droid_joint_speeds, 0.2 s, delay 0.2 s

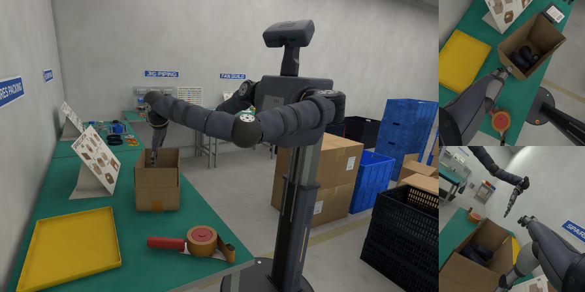R joints 18 53 10 75 114 -96 -74, 480 -422 297, 17 47 -86, 30 81 50, 96, tips 17 -35 108, 21 130 107, 4 130 108, -13 131 104, -31 125 83. L joints 79 5 -71 62 93 -96 29, 502 -57 316, -72 8 -69, -55 55 63, 30, tips 57 -103 74, 27 -143 97, 4 -153 102, -17 -144 98, -40 -122 85. Torso joints 816. Base. Camera 773 795 625, -45 -84 -30, -89 45 5

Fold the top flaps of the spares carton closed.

[-0.18, 0.11, -0.48, 1.15, -0.77, 0.47, 0.89, 0.00, 0.000, 0.016, 0.009, 0.000, -0.035, 0.026, 0.000, -0.029, 0.019, 0.000, -0.028, 0.018, 0.001, -0.011, 0.010, -0.14, -0.08, -0.06, -0.07, -0.11, 0.14, -0.04, 0.71, 0.009, 0.001, 0.001, 0.000, 0.000, 0.000, 0.000, 0.000, 0.000, 0.000, 0.000, 0.000, 0.000, 0.000, 0.000, 0.000, 0.000, 0.000, 0.00]
